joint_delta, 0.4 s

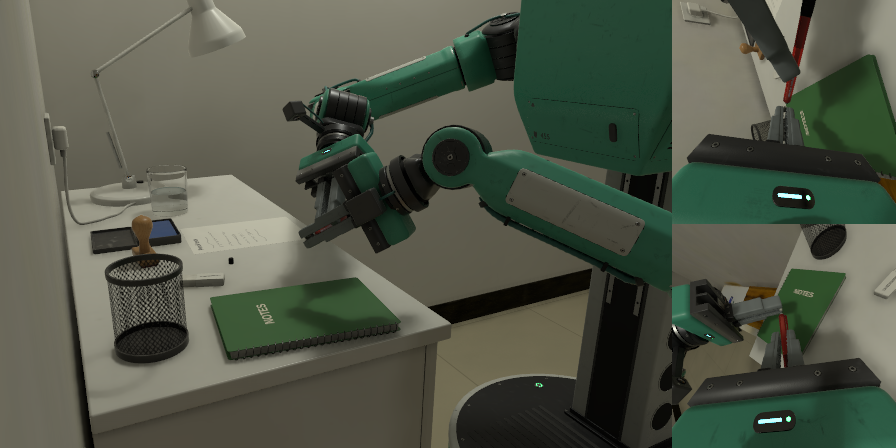R joints 64 34 -74 107 -125 45 50, 630 18 103, 45 67 -59, 52 -74 -43, 10. L joints 45 34 -49 107 -134 52 -84, 676 66 99, 62 -58 -53, -31 44 -84, 3. Torso joints 551. Camera 954 692 329, -43 -85 -30, -90 45 0

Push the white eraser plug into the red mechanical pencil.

R500500500500502501500497 L510505495488553493466497
